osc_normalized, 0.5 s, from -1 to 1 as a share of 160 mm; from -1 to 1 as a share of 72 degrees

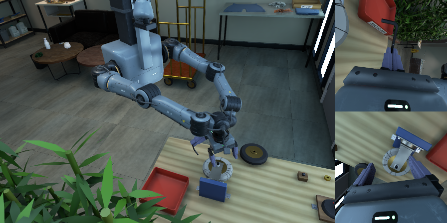R 729 -74 196, 15 8 -99, -43 -89 -14, 94. L 539 -71 160, -36 -80 -49, -55 -24 80, 5. Base. Camera 1129 -689 1014, -62 50 -60, 66 75 -7

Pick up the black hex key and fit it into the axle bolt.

[0.000, 0.000, 0.000, 0.000, 0.000, 0.000, -1.00, 0.205, 0.087, 0.039, -0.134, 0.168, 0.167, 1.00, 0.000, 0.000, 0.000]
